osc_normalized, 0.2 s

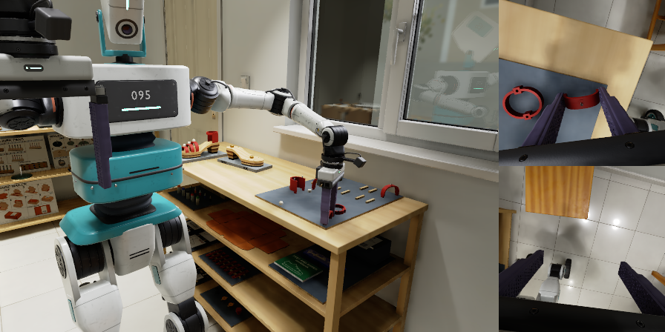R 458 -277 319, 0 0 -100, 0 -100 0, 128. L 383 484 28, 0 0 -100, 31 -95 0, 57. Base. Camera 933 -361 472, -71 65 -28, 67 74 1

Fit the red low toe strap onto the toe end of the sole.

[0.000, 0.000, 0.000, 0.000, 0.000, 0.000, -1.00, 0.000, 0.002, 0.124, 0.000, 0.000, 0.000, 0.27, 0.000, 0.000, 0.000]
